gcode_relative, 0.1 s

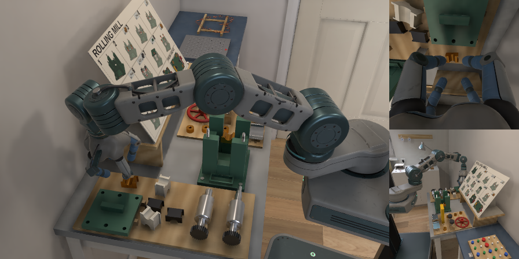R 631 256 110, 2 -28 -96, 86 -48 16, 55, tips 0 -37 158, 37 0 157, 0 37 157, -37 0 157. Base. Camera 156 875 849, 30 -71 -63, -92 -39 0

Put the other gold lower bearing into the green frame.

G91 G1 X-0.7 Y-4.4 Z-11.1 A0.6 B-0.2 C0.2 S55.0
